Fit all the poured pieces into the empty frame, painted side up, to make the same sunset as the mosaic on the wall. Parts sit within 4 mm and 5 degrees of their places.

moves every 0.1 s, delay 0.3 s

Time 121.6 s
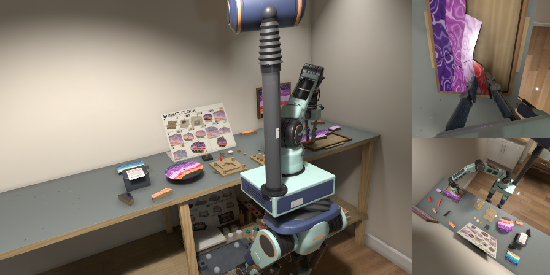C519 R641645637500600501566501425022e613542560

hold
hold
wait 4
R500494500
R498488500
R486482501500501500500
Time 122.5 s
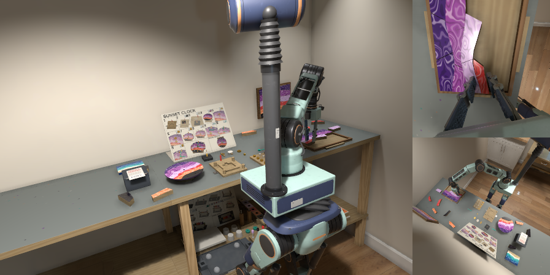C519 R641645637500600501566501425031e613542560

R471481502500503500525
R456486503500505500500
R448494503499506500500
R444499504499507501500e478486503
R444500503499508501500e478488503
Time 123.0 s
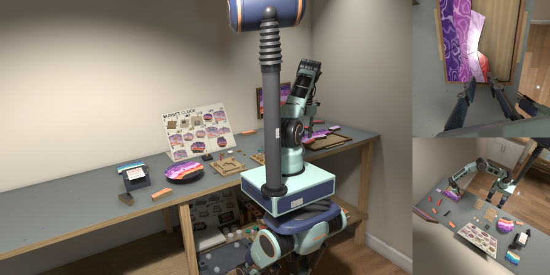C519 R635638638500600501565501424032e609537558

R445500503500508500500e476489504
R444501503500508500500
R445502504499507501500
R451503503499505501500
R463508502500503501500
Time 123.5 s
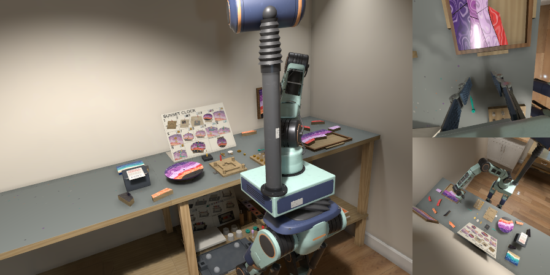C519 R602637639500600501552501415056e596528559

R477510501
R490508501
R498503500500500500500
R501500500
hold
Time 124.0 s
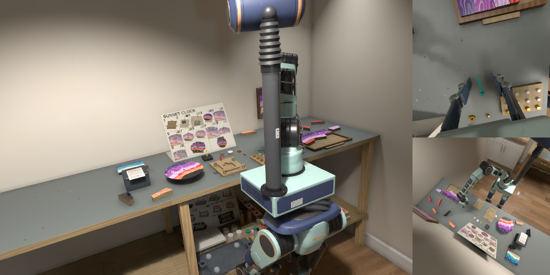C519 R582640639500600500546500411056e586527562

hold
B500499500
B500496500
B500493500
B500491500
B500488500
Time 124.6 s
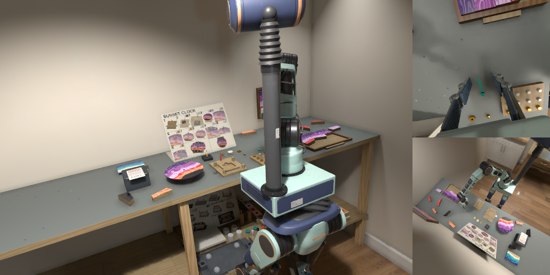C519 R582640639500600500546500411056e585527563

B500486500
B500483500
B500481500
B500478500
B500477500
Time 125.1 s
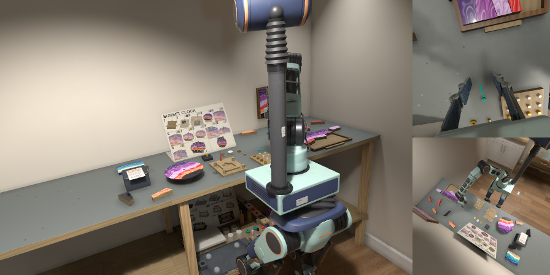C519 R588641642500600500546500411056e590527565

B500475500
B500472500
B500470500
B500468500
B500467500
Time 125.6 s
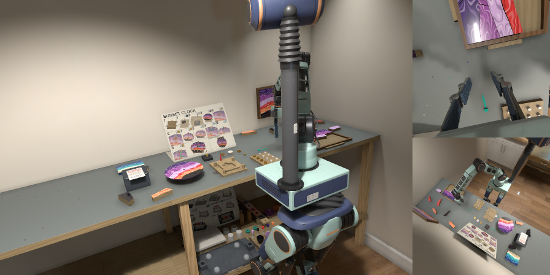C519 R599640647500600500546500411056e601527570

B500465500
B500464500
B500463500
B500462500
B500462500
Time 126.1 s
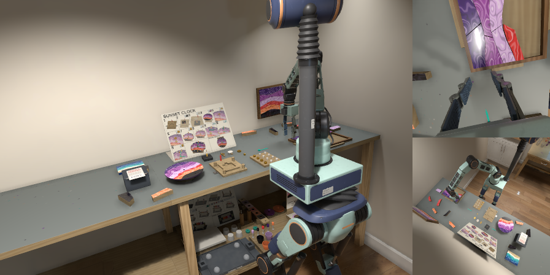C519 R616640654500600500546500411056e617527577

B500460500
B500460500
B500460500
B500461500
B500460500
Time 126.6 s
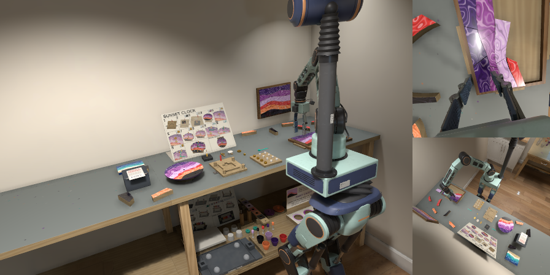C519 R635640663500600500546500411056e636527585

B500460500
B500460500
B500461500
B500462500
B501463500
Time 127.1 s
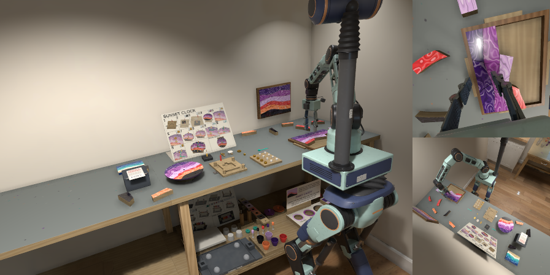C519 R655640672500600500546500411056e656527594

B501465500
B500466500
B500467500
B500468500
B500471500
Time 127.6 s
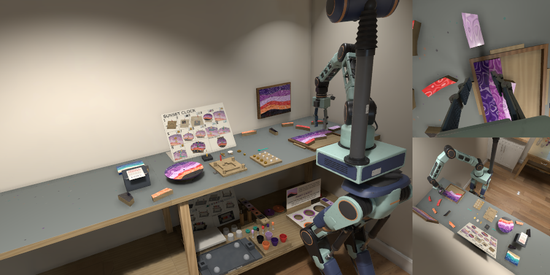C519 R673641680500600500546500411056e675527602

B500473500
B500475500
B500476500
B500478500
B500481500
